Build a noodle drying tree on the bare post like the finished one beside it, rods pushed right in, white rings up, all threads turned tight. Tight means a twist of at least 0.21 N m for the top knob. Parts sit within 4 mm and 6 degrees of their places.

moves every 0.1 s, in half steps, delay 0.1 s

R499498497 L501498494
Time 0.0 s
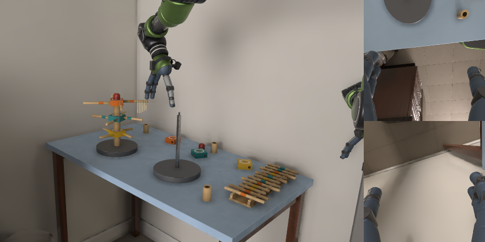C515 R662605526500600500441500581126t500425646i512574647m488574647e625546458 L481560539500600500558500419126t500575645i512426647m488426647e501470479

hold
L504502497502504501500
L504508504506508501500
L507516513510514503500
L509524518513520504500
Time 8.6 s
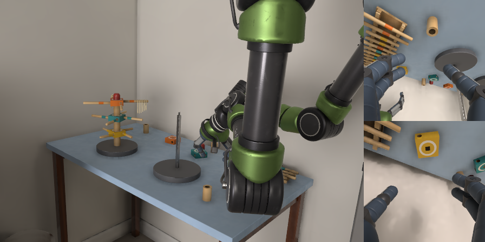C515 R576604590504585553400499509081t500451646i512549647m488549647e603564490 L528600511509585552401501516056t500537646i512464647m488464647e535573395

R501548498e499550502 L501548498e500550500
R501548498e499550502 L501550498e500550500
R501548498e499550502 L501550498e500550500
R501548498e499550502 L501548498e500550500
R501548498e499550502 L501548498e500550500
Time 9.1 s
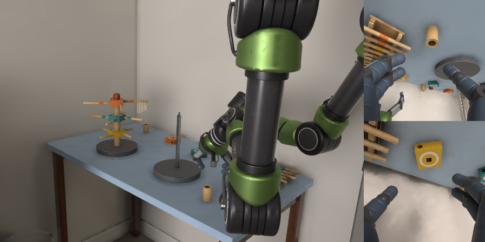C515 R576615590504585553400499509081t500451646i512549647m488549647e603575490 L528611511509585552401501516056t500537646i512464647m488464647e535584395

R501546498e499550502 L501548498e499550502
R501548498e499550502 L501550498e500550500
R499548497e497550501 L501548498e500550500
R499544497e497550501 L501544498e499550502
R499536497e496550503 L499536497e500550504
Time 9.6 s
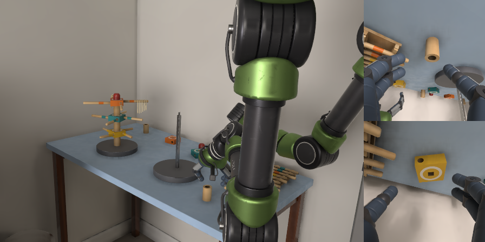C515 R576626590504585553400499509081t500451646i512549647m488549647e603586490 L528622511509585552401501516056t500537646i512464647m488464647e535595396

R501524498e498538504 L499526497e500538504
R501512498
hold
hold
R492494503 L492496507502500501500
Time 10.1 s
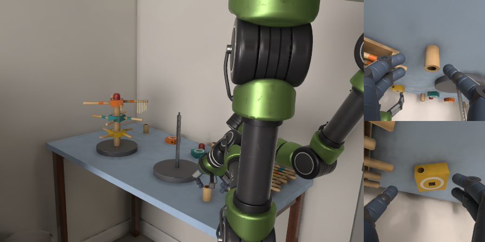C515 R576631590504585553400499509081t500451646i512549647m488549647e603593490 L528627511509585552401501516056t500537646i512464647m488464647e535602396

R483490507501498498500 L481492515
R480496513 L479498523
R485510517t500503500i500496500m500496500 L484510523t500496500i500504500m500504500
R492524521t500504500 L493524523t500495500i500505500m500505500
R499532524i500495500m500495500 L501532525502500501500t500495500i500505500m500505500
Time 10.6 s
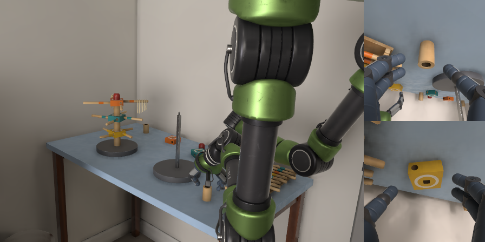C515 R573631592505585553400500508080t500451646i512548647m488548647e601592493 L525627515509585552401500516055t500537646i512464647m488464647e535602399

R502540523t500500499i500499500m500499500 L504540524t500495500i500505500m500505500
R502540523t500508499i500493499m500493499 L505540522t500496499i500503499m500503499
R502532519500500500500t500502500i500498500m500498500 L505534518t500486496i500510498m500510498
R503522513t500509500i500493500m500493500 L503524513t500496499i500503500m500503500
R502510505t500499500i500501500m500501500 L501512507t500489498i500508499m500508499
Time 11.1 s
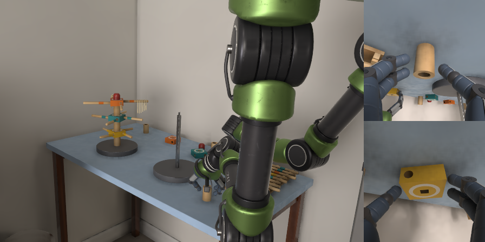C515 R573639598505585553400500508066t500458645i512541646m488541646e599589497 L525635520509585553401500516039t500528645i512472646m488472646e535601402

Rt500498500 L501504503t500506502i500497501m500497501
Ri500503500
Rt500505500i500496500m500495500 Lt500504502i500498501m500502501
Rt500505500i500495500m500495500 Lt500501501i500499501
Rt500505500m500495500 Lt500501500
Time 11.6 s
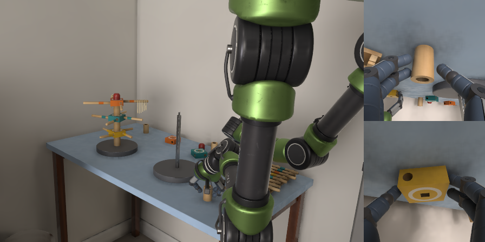C515 R573640599505585553400500508066t500458645i512541646m488541646e599589498 L526637521508585553401500516037t500527645i512473646m488474646e535601403

R501500498t500505500i500495500m500495500 Lt500494498i500504499m500503499
Rt500505500i500495500m500495500 Lt500482494i500514496m500512496
Rt500499500i500495500m500500501 Lt500496500i500505500m500502500
Rt500501500i500500501m500499500 Li500500501
Rt500513497i500491499m500490498 Lt500491497i500508498m500509497
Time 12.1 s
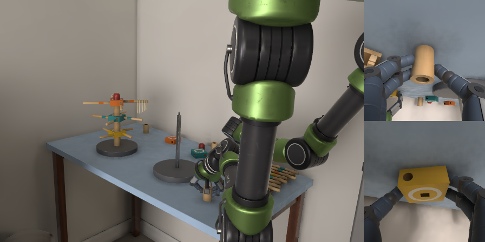C515 R573640599504585553400500508058t500463646i512537646m488537647e599589498 L526637521508585553401500516025t500521644i512478646m488480646e535601403

Rt500526493i500482497m500480496 Lt500478491i500517494m500518493
Rt500534488i500474494m500473493 Lt500477490i500518494m500519493
Rt500531489i500474494 Lt500480492
Rt500531489i500472493m500471492 Lt500482493i500516495m500517494
Rt500531490 Lt500484494i500514495m500516495
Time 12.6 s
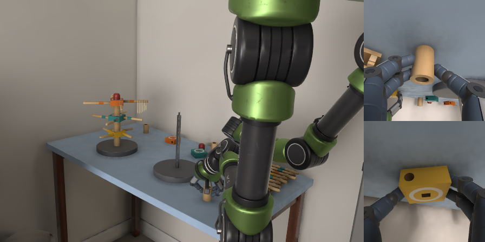C515 R573640599504585553400500508053t500466644i512537646m488537647e599589498 L526637521508585553401500516023t500519644i512479646m488481646e535601403

Lt500485495i500513496m500514496
Lt500486495
Li500512496m500513495
Lt500487496i500511497m500512496
Lt500488496i500510497
Lm500511496
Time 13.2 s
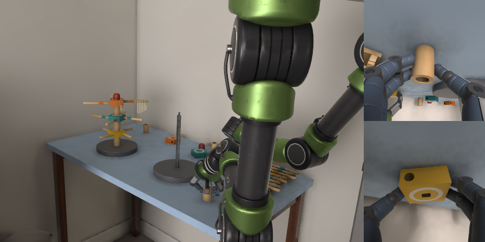C515 R573640599504585553400500508053t500466644i512537646m488537647e599589498 L526637521509585553401500516023t500520644i512479646m488481646e535601403

Lt500489496i500509497
Lm500510497
Lt500489497
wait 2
R501478498 L501476498t500490497i500508498
R501452498 L500450500
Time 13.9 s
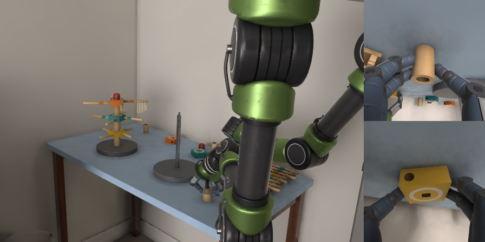C515 R573640599504585553400500508053t500466644i512537646m488537647e599589498 L526637521508585553401500516024t500520644i512479646m488481646e535601403

R496416500500498500500 L498418508i500507498m500509497
R488394501500492500500 L494396517t500491497
R477386502500482500500 L482384540
R462390504500472500500 L469384563m500508497
R452396503498464499500 L460388581500498500500
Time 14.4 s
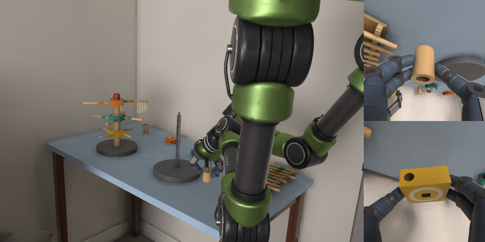C515 R570621599501585553400500502053t500466644i512537646m488537647e599588498 L524618526508585553401500516024t500521644i512479646m488481646e535600410

R446398505498460499500 L456392590
R444400501499458502500 L455392591
R445400499499458502500 L453390590
R445400497500456500500 L454390589499500502500
R443398498502454501500 L452390588
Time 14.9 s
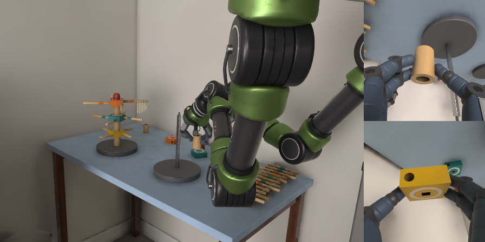C515 R558600600485586549404499471053t500466644i512537646m488537647e595586501 L514594546508585552401500515024t500520644i512479646m488481646e533591436

R442398496502454501500 L453390586500500500500
R442396496502452501500 L451392585
R443398494502452501500 L455398582
R445400493502454501500 L460410576
R453412492502460501500 L471440559503502499500
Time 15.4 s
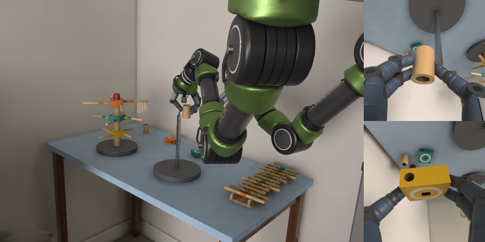C515 R545578600468585542420500440053t500466644i512537646m488537647e590580507 L504571566508585552401500515024t500520644i512479646m488481646e527573460

R462428492502468501500 L484470541
R477456493502480501500 L492490521
L496496507502500501500
hold
hold
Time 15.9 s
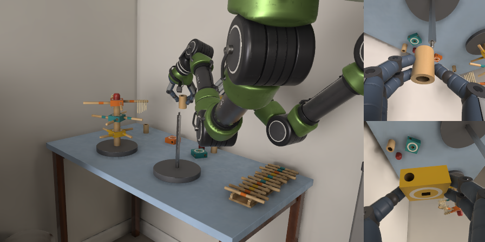C515 R539567599461585536433500426053t500466644i512537646m488537647e587575511 L501566573509585552401500516024t500520644i512479646m488481646e524564468

Rt500530491
L498500499
L494500504497500501500
L488502510491500500500
L486504515488500501500
L483506516486500502500
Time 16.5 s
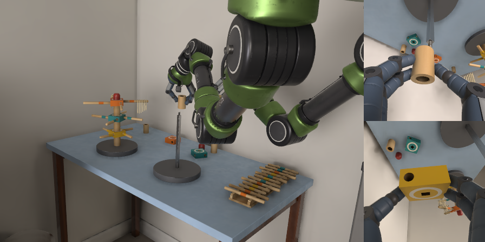C515 R539567599461585536433500426053t500466644i512536646m488536646e587575511 L500566575509586550401500516024t500520644i512479646m488481646e524562469

L488512512
R500496496 L494516504
R500496496 L499518497
L500518496
L500518496
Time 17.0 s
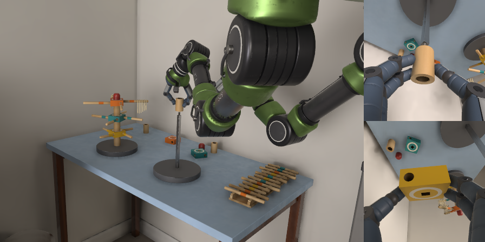C515 R539567599461585536433500426053t500466644i512536646m488536646e587575511 L498570577508589545401500516024t500520644i512479646m488481646e523558472

L499518497
L499518497
L499516497
L500516496
L500516496
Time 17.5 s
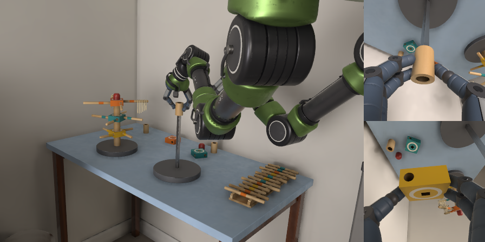C515 R539567599461585536433500426053t500466644i512536646m488536646e587575511 L498574577508589545401500516024t500520644i512479646m488481646e523560471

hold
Lt500490497m500509497
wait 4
L500496496
hold
hold
hold
L500516496
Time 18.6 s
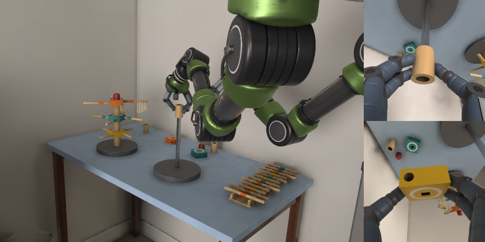C515 R539567599461585536433500426053t500466644i512536646m488536646e587575511 L498576577508589545401500516024t500520644i512479646m488481646e523561470

L500538496
L500562496
L499578497
L499588497
L499590497
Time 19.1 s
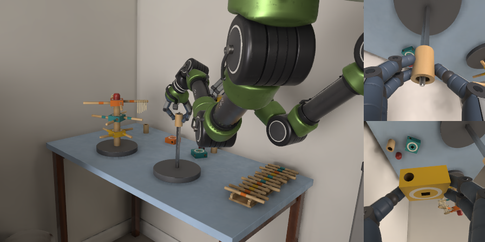C515 R539567599461585536433500426053t500466644i512536646m488536646e587575511 L498587577508589545401500516024t500520644i512479646m488481646e523564468

L500590496
L500588496
L500590496
L500588496
L500590496
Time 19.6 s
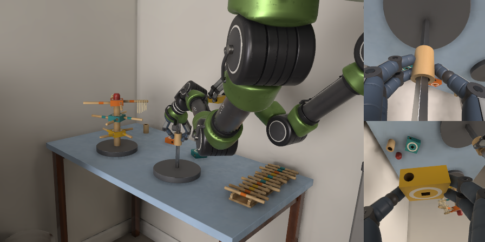C515 R539567599461585536433500426053t500466644i512536646m488536646e587575511 L498607577508589545401500516024t500520644i512479646m488481646e524569464

L500590496
L499588497
L499584497
L502564496
L500542496t500493498i500505499m500507498
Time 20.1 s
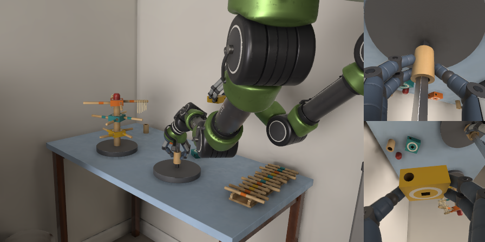C515 R539567599461585536433500426053t500466644i512536646m488536646e587575511 L497627577508589545401500516024t500520644i512479646m488481646e524570463

Lt500498499i500502499m500502499
L500506496t500501500i500499500m500499500
Lt500502500i500498500m500498500
Lt500503500i500497500m500497500
Lt500504500i500496500m500496500
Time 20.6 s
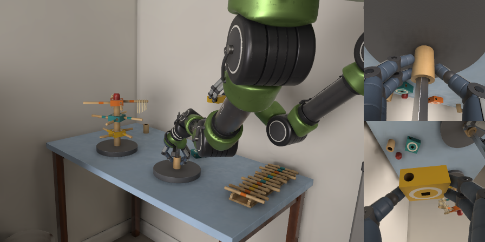C515 R539567599461585536433500426053t500466644i512536646m488536646e587575511 L498631576508589545401500516028t500523645i512477646m488479646e524570463

Lt500508500i500493500m500491500
hold
Li500495500
Lt500503500
hold
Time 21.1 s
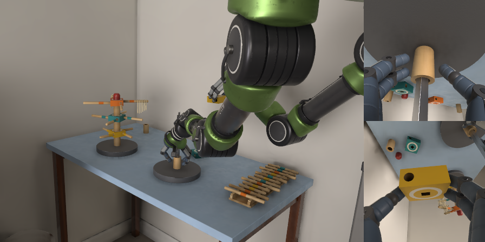C515 R539567599461585536433500426053t500466644i512536646m488536646e587575511 L498631576508589545401500516044t500531645i512470646m488470646e524570463

hold
Lt500501500
Lt500500501
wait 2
L497478487
L496456476
R491496491 L494428459
R477494479 L490414444500498496500
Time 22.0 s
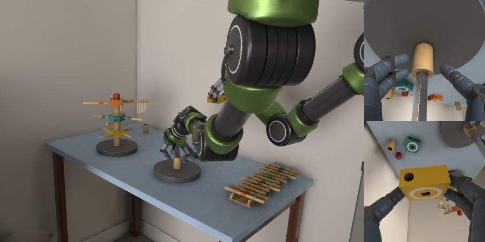C515 R539567599461585536433500426053t500466644i512536646m488536646e587575511 L497627574508589545401500516046t500532646i512469646m488470646e524572461

R444492455 L474436427498490486500
R414490430 L453472414496482476500
R392488415 L426502412496476467500
R386488410 L404512419499472462500
R390490412 L394516425499470462500
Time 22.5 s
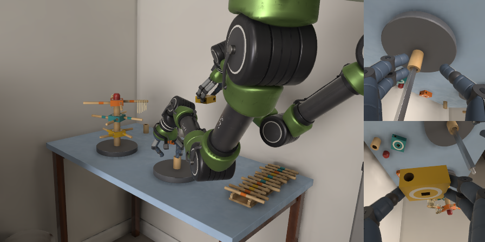C515 R523565587461585536432500426053t500466644i512536646m488536646e580574507 L488618558516588545401515505046t500532646i512469646m488470646e521581451

R401494420t500530492i500472492 L397518429500472464500
R422504441 L414514439500476469500
R445512466 L435510452501482476500
R471514486 L461504471500488487500
hold
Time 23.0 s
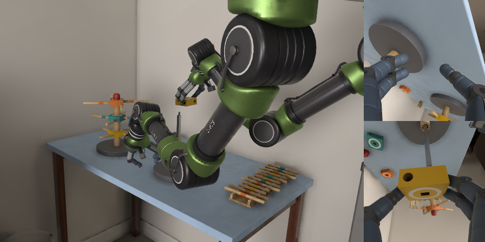C515 R505566574461585536432500426053t500465645i512535646m488535646e570571500 L469621545528582550409538488046t500532646i512469646m488470646e509583444

L497498496
L501498498500500500500
hold
R502498496
hold
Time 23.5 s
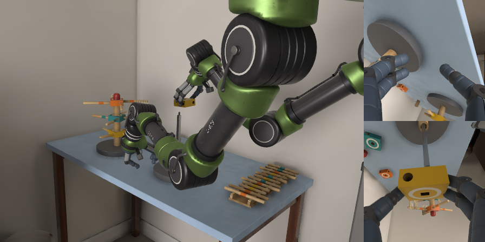C515 R504567574461585536432500426054t500465645i512535646m488535646e569571499 L467622545528582550409540486046t500532646i512469646m488470646e508583443

L503498499
L504498500
hold
L504500500
hold
hold
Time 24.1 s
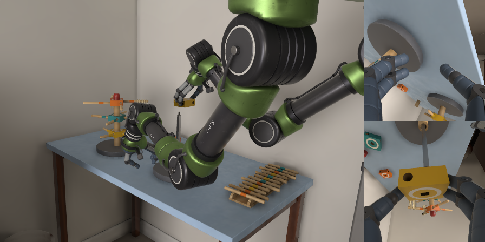C515 R504567574461585536433500426054t500465645i512535646m488535646e569571499 L468622545528582550409540486046t500532646i512469646m488470646e508583443

hold
R494504504503502504500
R485512508506504505500
R477518511507506508500
R477522511509506509500
